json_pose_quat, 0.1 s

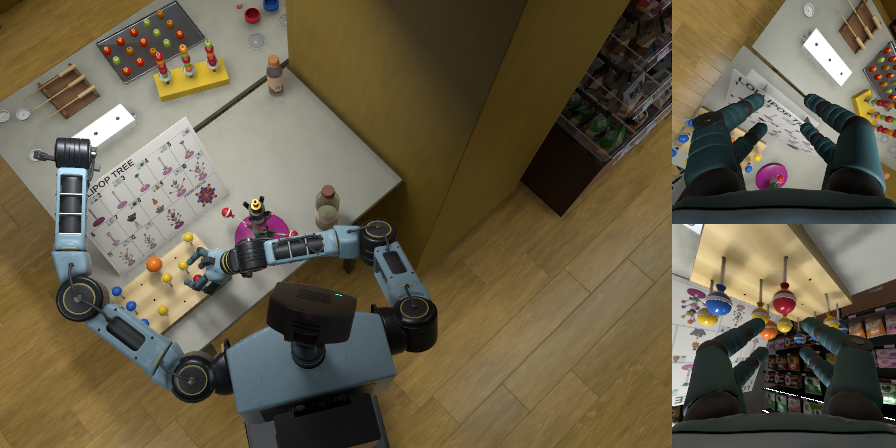R 389 226 142, 20 69 -70, -96 28 0, 37, tips 19 -27 131, 19 26 131, -19 26 131, -19 -26 131. L 630 428 352, 32 18 -93, 90 -38 24, 40, tips 19 28 131, 19 -28 131, -19 -27 131, -19 27 131. Base. Camera -233 55 1897, 36 -11 -93, -24 -97 3
{"right": {"position": [0.389, 0.226, 0.142], "rotation": [0.309, -0.553, 0.738, 0.234], "gripper": 0.037, "thumb": [0.019, -0.027, 0.131], "index": [0.019, 0.026, 0.131], "middle": [-0.019, 0.026, 0.131], "ring": [-0.019, -0.026, 0.131]}, "left": {"position": [0.630, 0.428, 0.352], "rotation": [0.018, 0.809, 0.558, 0.184], "gripper": 0.040, "thumb": [0.019, 0.028, 0.131], "index": [0.019, -0.028, 0.131], "middle": [-0.019, -0.027, 0.131], "ring": [-0.019, 0.027, 0.131]}, "base": [0.000, 0.000, 0.000]}

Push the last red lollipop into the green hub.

{"right": {"position": [0.390, 0.226, 0.141], "rotation": [0.311, -0.553, 0.737, 0.234], "thumb": [0.019, -0.026, 0.131], "index": [0.019, 0.027, 0.131], "middle": [-0.019, 0.027, 0.131], "ring": [-0.019, -0.027, 0.131]}, "left": {"position": [0.638, 0.438, 0.352], "rotation": [0.016, 0.807, 0.558, 0.192]}}
